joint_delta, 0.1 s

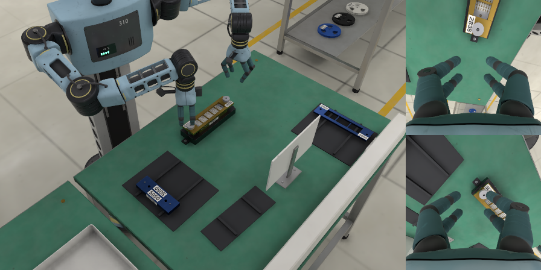R joints 81 -2 -77 79 -102 101 108, 430 90 146, 0 0 -100, -87 49 0, 43, tips 19 -29 131, 19 30 131, -19 29 131, -19 -29 131. L joints 73 96 -70 129 -87 91 -119, 345 368 145, 0 0 -100, -89 -45 0, 42, tips 19 29 131, 19 -29 131, -19 -29 131, -19 29 131. Torso joints 681. Base. Camera 1260 -401 1108, -56 38 -74, 56 83 0

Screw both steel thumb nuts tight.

done
